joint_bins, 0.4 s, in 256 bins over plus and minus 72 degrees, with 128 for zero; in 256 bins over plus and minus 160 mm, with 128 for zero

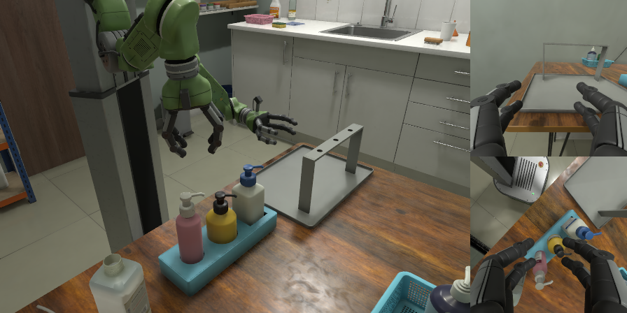R joints 38 -39 53 103 120 155 58, 301 -338 240, 7 7 -99, 94 34 9, 44, tips 19 -30 147, 18 30 147, -18 29 147, -18 -30 146. L joints 22 -24 22 42 -80 74 104, 418 126 72, 88 -47 -7, -47 -88 1, 88, tips 18 52 147, 18 -52 147, -18 -52 147, -18 52 146. Torso joints 835. Base. Camera 555 -919 558, -25 84 -48, 96 27 -2

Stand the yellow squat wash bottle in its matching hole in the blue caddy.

done
